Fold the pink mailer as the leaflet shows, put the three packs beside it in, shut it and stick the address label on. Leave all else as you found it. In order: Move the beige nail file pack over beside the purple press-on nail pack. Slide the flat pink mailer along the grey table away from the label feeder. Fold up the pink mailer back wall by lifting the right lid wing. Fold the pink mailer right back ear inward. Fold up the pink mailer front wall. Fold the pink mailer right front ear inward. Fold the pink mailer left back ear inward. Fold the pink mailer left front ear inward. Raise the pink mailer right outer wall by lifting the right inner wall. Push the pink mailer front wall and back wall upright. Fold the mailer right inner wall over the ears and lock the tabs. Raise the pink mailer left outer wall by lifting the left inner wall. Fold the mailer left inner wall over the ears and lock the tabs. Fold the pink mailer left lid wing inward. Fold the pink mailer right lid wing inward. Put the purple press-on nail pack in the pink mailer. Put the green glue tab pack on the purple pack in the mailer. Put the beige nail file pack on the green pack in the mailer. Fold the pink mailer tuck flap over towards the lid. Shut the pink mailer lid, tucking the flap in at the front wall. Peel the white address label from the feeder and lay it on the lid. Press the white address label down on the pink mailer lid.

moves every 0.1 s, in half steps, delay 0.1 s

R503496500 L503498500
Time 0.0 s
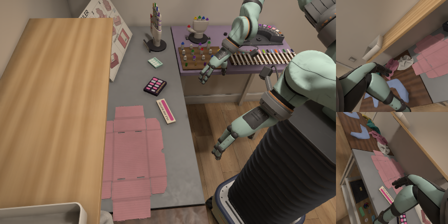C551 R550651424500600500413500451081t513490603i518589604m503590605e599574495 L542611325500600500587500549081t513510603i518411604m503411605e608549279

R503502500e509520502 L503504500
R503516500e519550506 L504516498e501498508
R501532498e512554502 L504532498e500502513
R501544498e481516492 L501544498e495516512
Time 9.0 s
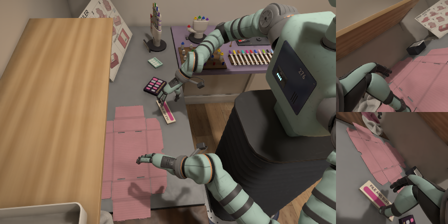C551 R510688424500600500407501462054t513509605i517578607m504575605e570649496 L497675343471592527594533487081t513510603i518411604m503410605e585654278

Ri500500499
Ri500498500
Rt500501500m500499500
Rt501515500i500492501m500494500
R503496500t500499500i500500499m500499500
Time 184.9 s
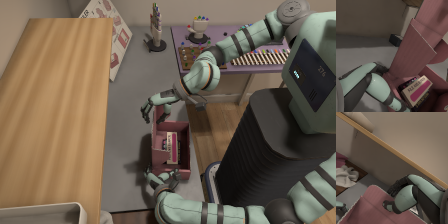C551 R495645364475594475403475502019t513525604i518556605m504558605e548641440 L504691348538548579592474471081t514511603i518412605m503411605e581653298

Rt500500501i500498500m500498500
Rt500504499i500496499 Lt495498501
Rt501509497i500493498m500497499
Rt500499501i500500501m500497501 Lt493498501
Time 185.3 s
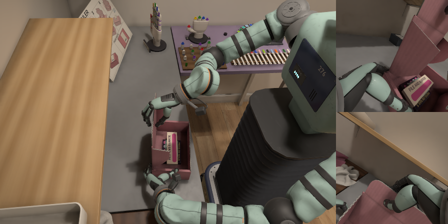C551 R495648364474593475403474502014t513527604i518552605m504555605e549642441 L504692348538548579592474471081t517512603i518412605m503411605e580653299

Rt500504499i500498500m500498500
Rt501511496i500493497m500496498 Lt492497501
Rm500495498
Rt499493502i500504501m500499501 Lt491496501
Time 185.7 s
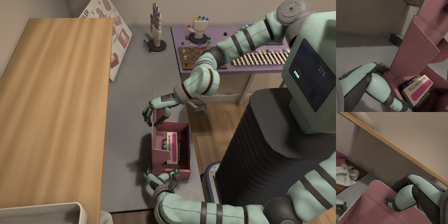C551 R495648364474593475403474502004t513534602i518548604m504552604e549642441 L504692348539548579592473471081t516512603i518412605m503411605e580653299

Rt500498501i500500501m500501501
Rt501509497i499493498m500499500 Lt491496501
Rt503522490i499485494m500493497 Lt490496501
Rt503522489i499485493m500493497
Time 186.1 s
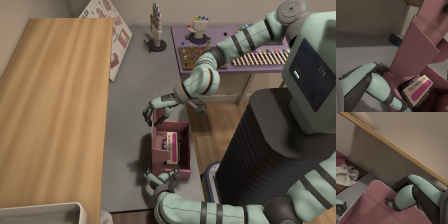C551 R495648364474593475403474502003t513534603i518547604m504550604e549642441 L504692348539548579592473471081t515512603i518412605m503411605e580653299

Rt502520490i499484493m500494498 Lt490495500
Ri499483492 Lt489495501
hold
Rt502521490i498482492m500494498 Lt489494501
Rt502521489
